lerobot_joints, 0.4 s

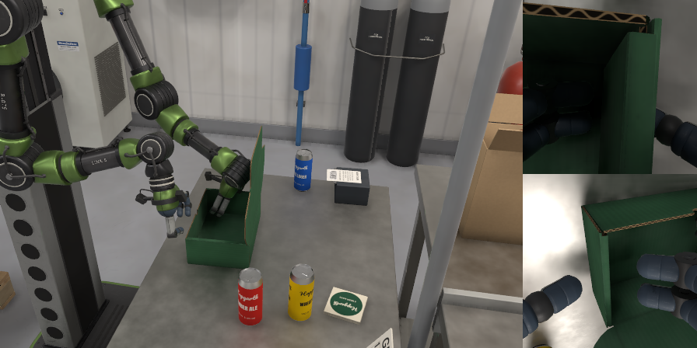R joints -11 -15 120 -22 -96 -85, 405 -158 152, 17 35 -92, -12 94 33, 36, tips 0 -28 129, 12 26 131, -12 26 131. L joints -24 19 52 -30 -110 -73, 417 109 16, -43 4 -90, -4 100 6, 22, tips 0 20 130, 12 -19 131, -12 -19 131. Torso joints 738. Base. Camera 797 -1140 943, -16 84 -52, 98 19 1
{"right_j1.pos": -10.6, "right_j2.pos": -14.9, "right_j3.pos": 120.3, "right_j4.pos": -21.8, "right_j5.pos": -95.6, "right_j6.pos": -84.6, "right_grip.pos": 29, "right_thumb_x.pos": 0.0, "right_thumb_y.pos": -27.5, "right_thumb_z.pos": 129.1, "right_index_x.pos": 11.5, "right_index_y.pos": 26.1, "right_index_z.pos": 130.8, "right_middle_x.pos": -11.5, "right_middle_y.pos": 25.9, "right_middle_z.pos": 130.9, "left_j1.pos": -23.6, "left_j2.pos": 19.3, "left_j3.pos": 52.2, "left_j4.pos": -30.3, "left_j5.pos": -110.5, "left_j6.pos": -73.3, "left_grip.pos": 17, "left_thumb_x.pos": 0.0, "left_thumb_y.pos": 20.1, "left_thumb_z.pos": 129.5, "left_index_x.pos": 11.5, "left_index_y.pos": -18.9, "left_index_z.pos": 130.7, "left_middle_x.pos": -11.5, "left_middle_y.pos": -18.9, "left_middle_z.pos": 130.6, "t1.pos": 737.9, "forward.pos": 0.0, "left.pos": 0.0, "turn_left.pos": 0.0}

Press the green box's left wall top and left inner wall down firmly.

{"right_j1.pos": -10.6, "right_j2.pos": -14.6, "right_j3.pos": 120.1, "right_j4.pos": -21.8, "right_j5.pos": -95.8, "right_j6.pos": -84.6, "right_grip.pos": 29, "right_thumb_x.pos": 0.0, "right_thumb_y.pos": -27.4, "right_thumb_z.pos": 129.2, "right_index_x.pos": 11.5, "right_index_y.pos": 26.4, "right_index_z.pos": 130.9, "right_middle_x.pos": -11.5, "right_middle_y.pos": 25.4, "right_middle_z.pos": 130.1, "left_j1.pos": -23.6, "left_j2.pos": 21.6, "left_j3.pos": 45.2, "left_j4.pos": -29.4, "left_j5.pos": -106.4, "left_j6.pos": -71.0, "left_grip.pos": 18, "left_thumb_x.pos": 0.0, "left_thumb_y.pos": 20.3, "left_thumb_z.pos": 129.9, "left_index_x.pos": 11.5, "left_index_y.pos": -18.7, "left_index_z.pos": 130.8, "left_middle_x.pos": -11.5, "left_middle_y.pos": -18.6, "left_middle_z.pos": 130.9, "t1.pos": 737.2, "forward.pos": -0.1, "left.pos": 0.0, "turn_left.pos": 0.0}
